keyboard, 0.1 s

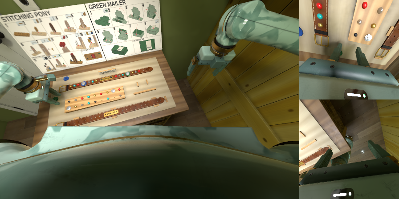R 242 370 298, 0 100 -1, 100 0 -1, 110. L -499 490 221, 0 100 -1, 28 -1 -96, 44. Base. Camera 1398, 0 91 40, 100 0 0

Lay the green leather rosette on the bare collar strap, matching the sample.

L> a16 w4
